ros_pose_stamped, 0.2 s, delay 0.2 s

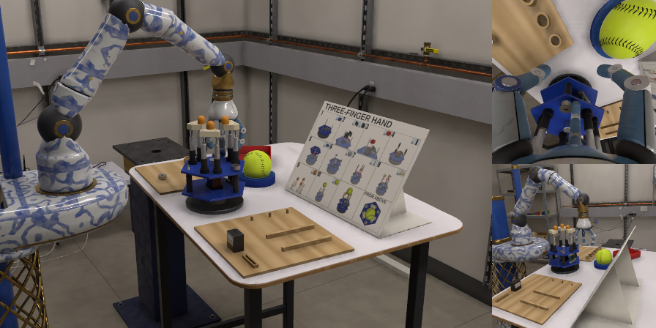R 541 30 136, -1 0 -100, 49 -87 0, 81, tips 0 -48 147, 42 24 147, -41 28 147. Base. Camera -172 -1566 650, 42 85 -31, 89 -45 -1
pose: {position: {x: 0.5411, y: 0.0298, z: 0.1357}, orientation: {x: -0.967, y: -0.256, z: 0.005, w: 0.000}}
gripper: {position: 0.0810}
thumb: {thumb_x: 0.0000, thumb_y: -0.0478, thumb_z: 0.1466}
index: {index_x: 0.0415, index_y: 0.0239, index_z: 0.1465}
middle: {middle_x: -0.0412, middle_y: 0.0279, middle_z: 0.1465}
base: {forward: 0.0000, left: 0.0000, turn_left: 0.000}

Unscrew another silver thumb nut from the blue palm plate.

pose: {position: {x: 0.5230, y: 0.0474, z: 0.1359}, orientation: {x: -0.967, y: -0.255, z: 0.005, w: 0.001}}
gripper: {position: 0.0790}
thumb: {thumb_x: 0.0000, thumb_y: -0.0477, thumb_z: 0.1466}
index: {index_x: 0.0418, index_y: 0.0236, index_z: 0.1465}
middle: {middle_x: -0.0405, middle_y: 0.0220, middle_z: 0.1465}
base: {forward: 0.0000, left: 0.0001, turn_left: 0.000}
